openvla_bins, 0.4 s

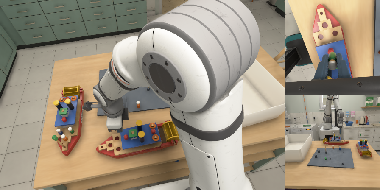R -90 126 702, 5 60 79, -3 -79 61, 17. Base. Camera 796, -5 -61 -79

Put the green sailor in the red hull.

117 183 157 128 111 105 1 128 128 128
